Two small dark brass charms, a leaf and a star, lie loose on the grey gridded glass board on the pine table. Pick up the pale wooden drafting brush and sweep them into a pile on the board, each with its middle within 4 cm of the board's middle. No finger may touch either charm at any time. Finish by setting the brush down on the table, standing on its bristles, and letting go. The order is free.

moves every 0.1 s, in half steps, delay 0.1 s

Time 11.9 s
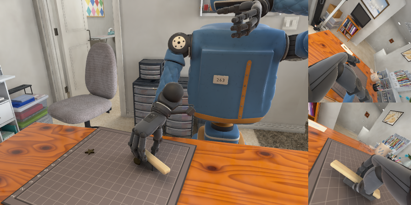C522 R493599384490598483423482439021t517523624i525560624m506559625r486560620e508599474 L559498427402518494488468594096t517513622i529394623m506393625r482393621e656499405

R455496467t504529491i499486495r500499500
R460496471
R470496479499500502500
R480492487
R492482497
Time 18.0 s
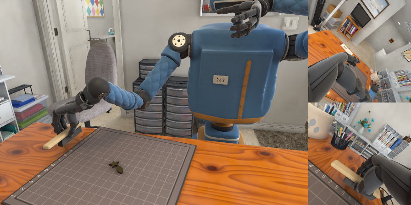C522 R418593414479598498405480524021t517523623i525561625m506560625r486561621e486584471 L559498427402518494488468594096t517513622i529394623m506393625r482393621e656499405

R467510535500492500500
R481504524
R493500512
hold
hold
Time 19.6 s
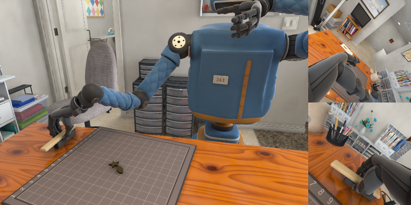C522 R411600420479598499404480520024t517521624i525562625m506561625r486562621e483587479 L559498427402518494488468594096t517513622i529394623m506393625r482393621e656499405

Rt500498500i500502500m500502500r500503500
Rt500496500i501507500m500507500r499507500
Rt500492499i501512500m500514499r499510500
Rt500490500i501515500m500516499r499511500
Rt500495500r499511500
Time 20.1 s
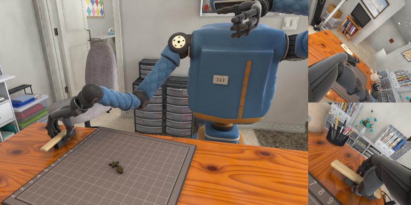C522 R411600420479598499404480520041t517515623i526572625m506572625r485571621e483587479 L559498427402518494488468594096t517513622i529394623m506393625r482393621e656499405

Rt501500500
Rt500502500
Rt500502500
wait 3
R502494501
R503484502
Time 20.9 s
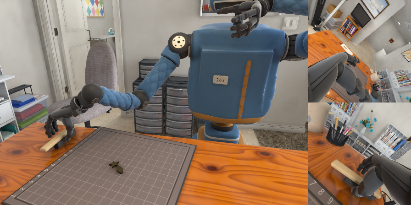C522 R411600420479598499404480520050t517513623i527580625m506580624r484580621e483587479 L559498427402518494488468594096t517513622i529394623m506393625r482393621e656499405

R503472502e490488497
R503456502
R504440501
R510426500
R513422503
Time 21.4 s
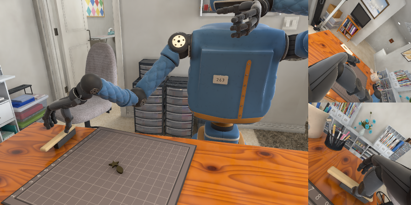C522 R411590420479598498404480520050t517513623i527580625m506580624r484580621e481584478 L559498427402518494488468594096t517513622i529394623m506393625r482393621e656499405

R513426503
R512438501
R509456502
R508472503
R506484502
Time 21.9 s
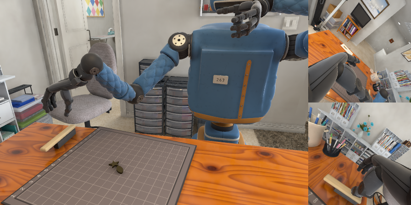C522 R414574421479598499404480520050t517513623i527580625m506580624r484580621e478578473 L559498427402518494488468594096t517513622i529394623m506393625r482393621e656499405

hold
hold
hold
hold
hold
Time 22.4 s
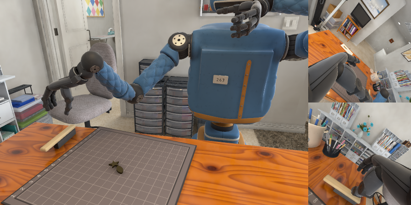C522 R414573421479598499404480520050t517513623i527580625m506580624r484580621e478577473 L559498427402518494488468594096t517513622i529394623m506393625r482393621e656499405

hold
hold
hold
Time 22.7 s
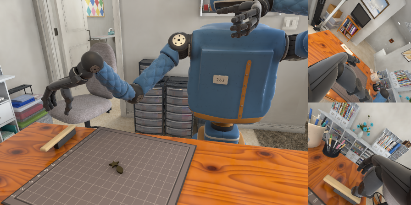C522 R414573421479598499404480520050t517513623i527580625m506580624r484580621e478577473 L559498427402518494488468594096t517513622i529394623m506393625r482393621e656499405

R502496501
done
